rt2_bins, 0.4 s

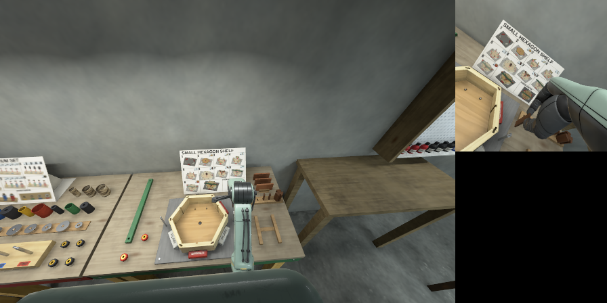R 94 486 225, 1 -2 -100, 5 100 -2, 1, tips 19 42 148, 21 70 150, 9 54 76, -13 51 67. Base. Head 86 42. Camera 36 83 902, 5 74 -67, 100 -7 0

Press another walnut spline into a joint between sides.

0 100 111 108 131 128 127 254 128 128 128 128 128 128 128 128 128 128 128 128 128 128 128 128 128
